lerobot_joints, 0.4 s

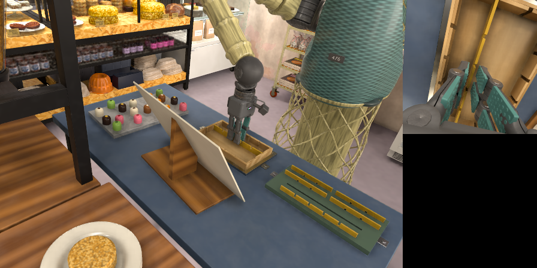R joints 114 34 48 113 -81 -57 -14, 669 -125 33, 1 0 -100, 99 -13 1, 16. Torso joints 659. Camera 1456 272 586, -69 -48 -54, -61 78 10
{"j1.pos": 114.4, "j2.pos": 34.3, "j3.pos": 47.7, "j4.pos": 113.3, "j5.pos": -80.8, "j6.pos": -57.1, "j7.pos": -13.9, "grip.pos": 14, "t1.pos": 659.3}

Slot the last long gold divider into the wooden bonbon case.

{"j1.pos": 114.5, "j2.pos": 34.3, "j3.pos": 47.7, "j4.pos": 113.2, "j5.pos": -80.7, "j6.pos": -57.1, "j7.pos": -14.0, "grip.pos": 16, "t1.pos": 659.3}
